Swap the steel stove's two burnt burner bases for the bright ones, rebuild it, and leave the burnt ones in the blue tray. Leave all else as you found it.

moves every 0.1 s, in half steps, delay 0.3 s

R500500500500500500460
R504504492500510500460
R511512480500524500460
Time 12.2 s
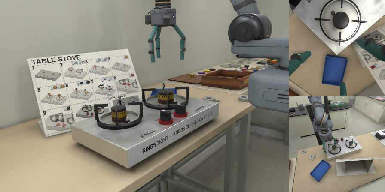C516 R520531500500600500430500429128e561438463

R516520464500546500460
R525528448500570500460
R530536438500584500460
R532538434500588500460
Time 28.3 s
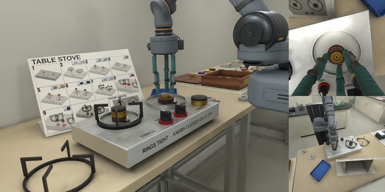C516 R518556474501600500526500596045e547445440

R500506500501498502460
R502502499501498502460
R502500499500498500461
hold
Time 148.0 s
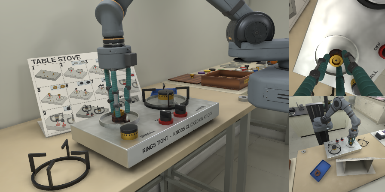C516 R477560432500600500591500542038e524451428

hold
hold
R500500500500546500500
R500500500500592500500e499500484
R499500498500610500500
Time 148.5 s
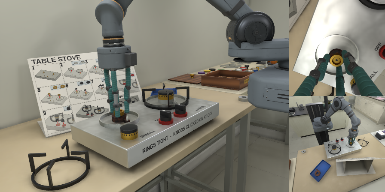C516 R477560432500600500590500543038e524451429

R500500497502610499500
R500500500502612499500
R500500503500614500500
R500500500500612500500
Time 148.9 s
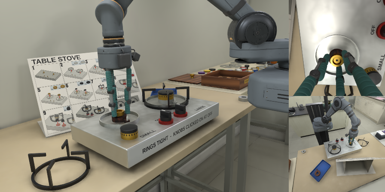C516 R477560432500600500600500491038e524451426

R500500500500612500500
R500500500500612500500
R500500500500612500500
R500500500500612500500
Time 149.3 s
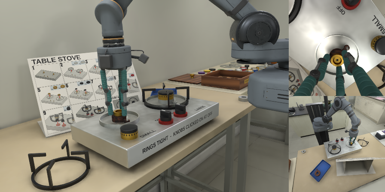C516 R477560432500600500560500420038e524452424

R499500498500612500500
R499500498500612500500
R500500500500612500500
R501500502500614500500
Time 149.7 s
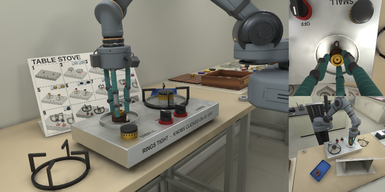C516 R477559432500600500482500402038e524452422

R500500500500612500500e504508485
R499500498500612500500
R500500497500612500500
R500500500500612500500
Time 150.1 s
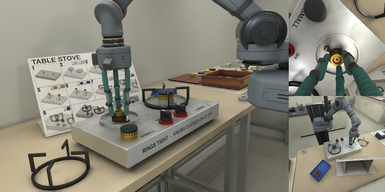C516 R477560432500600500414500448038e524453421

R500500503500612500500
R500500500502612499500
R502500499502612499500
R500500500500612500500
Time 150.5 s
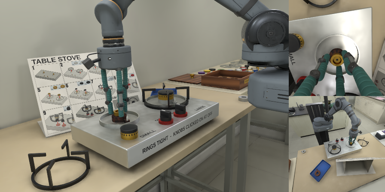C516 R477560432500600500404500529038e525455418

R500500500500606500462
R500500500500570500500
R500500500500530500500
R500500500500508500500
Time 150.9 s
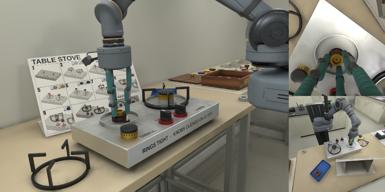C516 R477560432500600500457500590038e526456417

hold
hold
hold
hold
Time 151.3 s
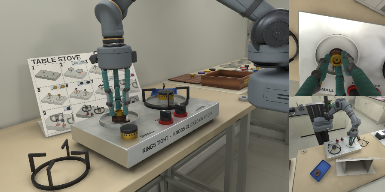C516 R477559432500600500488500599033e526457416

R501500502500476500500
R501500502500450500500
R501500502500422500500
R500500500500402500500
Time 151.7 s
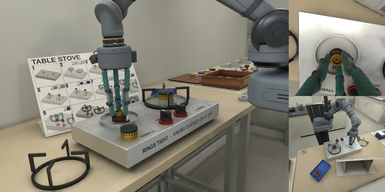C516 R477559432500600500488500599032e526457416

R501500502500394500500
R501500502500392500500
R501500502500392500500e500498503
R501500502500390500500
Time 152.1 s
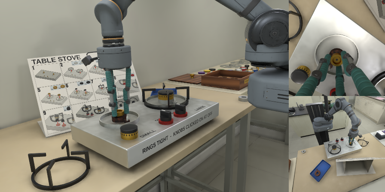C516 R477559432500600500439500579032e525455417

R501500502501390502500
R501500502501392502500
R501500502500392500500
R501500502500392500500
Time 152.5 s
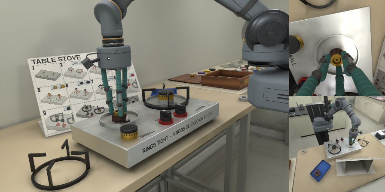C516 R477559432500600500401500511032e525455419

R501500502500392500500
R501500502500390500500
R501500502500390500500
R501500502500392500500
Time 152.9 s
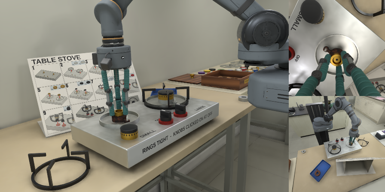C516 R477559432500600500423500436032e525453420

R501500502500392500500
R501500502500392500500
R501500502500390500500
R501500502500390500500
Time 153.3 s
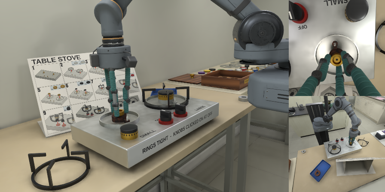C516 R477559432500600500493500400032e524452423

R501498502500390500500
R501498502500392500500e502498503
R503498500500392500500
R503496500500392500500
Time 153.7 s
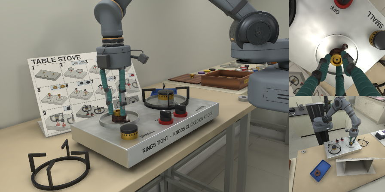C516 R477559432500600500567500426032e524451425

R503496500498392501500
R503494500500396500500
R501496502500420500500
R503498500500450500500
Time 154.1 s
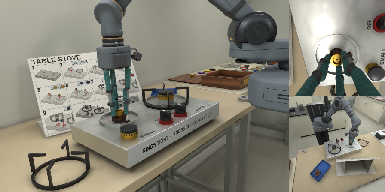C516 R477559432500600500600500497032e524451426

R503500500500476500500
R502498499
hold
hold
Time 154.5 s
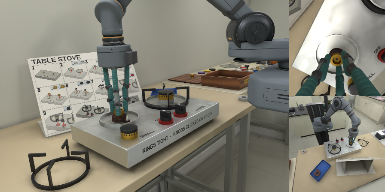C516 R477559432500600500584500554032e525451428

R501490502
R501480502
R500472500
R500470500500502500500
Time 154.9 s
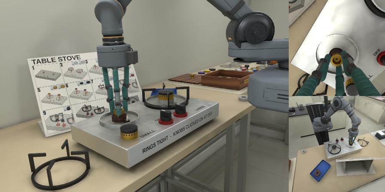C516 R477558432500600500582500557032e525451428

R502472513500512500500
R507478531500526500500
R513494554500546500500
R519510572499564498500
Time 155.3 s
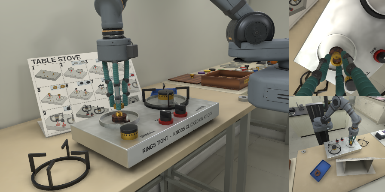C516 R477553432500600500583500556032e527449428

R518522582499572498500
R520524584500572500500
R518524575501572502500
R516522562503570500500
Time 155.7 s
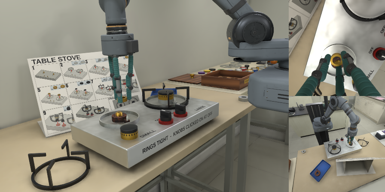C516 R480551442500600500596500527032e529448434

R510528539502560499500
R504536517500546500500
R500534503500526500500e483516497
R500526500
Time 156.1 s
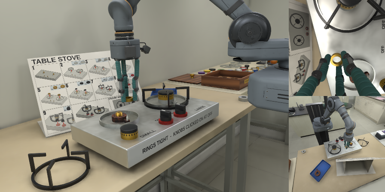C516 R484557458500600500597500474032e529449443

R499518498
R500512500500500500510
R501504502500500500509
hold
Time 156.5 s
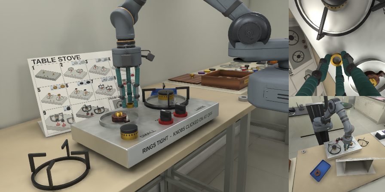C516 R484564461500600500588500453032e526453444

hold
hold
hold
R500488500
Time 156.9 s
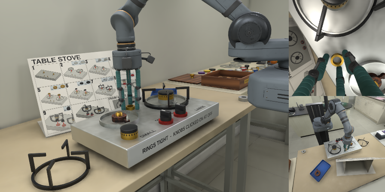C516 R484565461500600500588500453041e526453444

R499474498500502500528
R496462491500512500500
R495456479500526500500
R489458456500546500500
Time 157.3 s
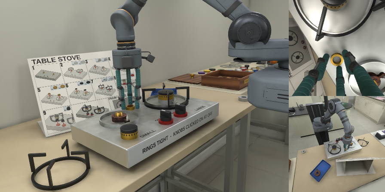C516 R484563461500600500588500453041e526453444

R484468435500562500500
R481480421500570500500
R479490417499572498500
R481496423499574498500
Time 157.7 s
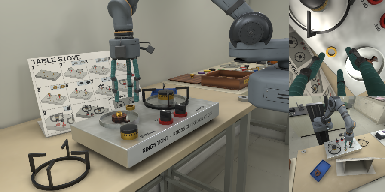C516 R482555454500600500574500432068e529449439

R483502434500572500500
R488508452500560500500
R494512470500546500500
R496510488500526500500
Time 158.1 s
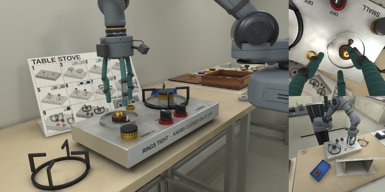C516 R478553437500600500528500404069e528449428

hold
hold
hold
R500514500500502500491
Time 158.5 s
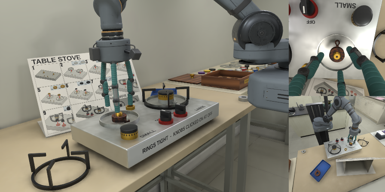C516 R477555432500600500501500400069e526450422

R500530500500504500500
R500538500
R500536500
R500528500
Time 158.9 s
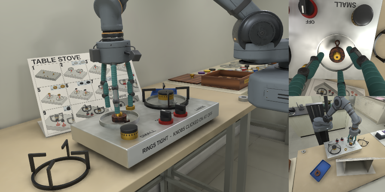C516 R477556432500600500500500400068e526450422

R500516500498500501460
R500508500500500500460
R501502502500498500460
R500500500500496500460
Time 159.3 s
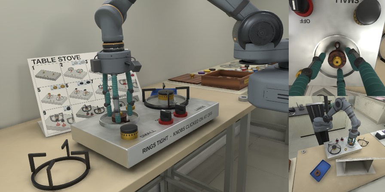C516 R477563432500600500499500400059e523454423

R500500500500498500490
R500500500500500500490
R500500500500500500490
hold
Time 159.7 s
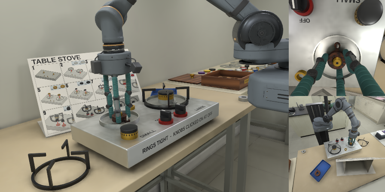C516 R477564432500600500500500400046e522454423

hold
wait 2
R500484500
R500468500
R500456500
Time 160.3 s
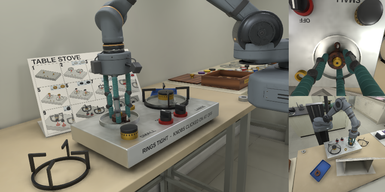C516 R477564432500600500500500400045e522454423

R503450505
R511452526500498500500
R522458553500496500500
R533466579500492500500
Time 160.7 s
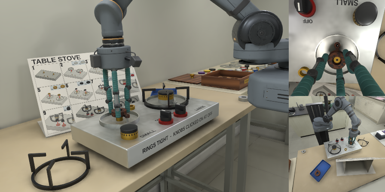C516 R477558432500600500501500400045e525451423

R540472596500490500500
R545476603499490498500e529488553
R545480603499490498500
R545488603502488499500
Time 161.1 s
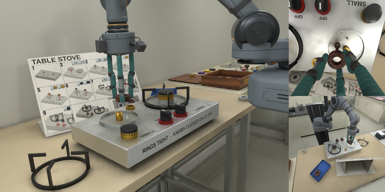C516 R481549442499600500504500400045e531446428

R544494606502488499500
R544496606502490499500
R544498606500490500500
R544500606500488500500
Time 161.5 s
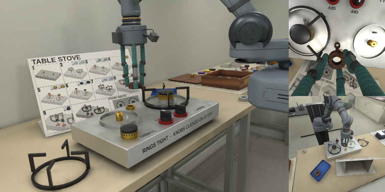C516 R491545464500600500512500401045e538444440

R544502606502488499500
R543502604502490499500
R542506602501490502500
R544520601501488502500
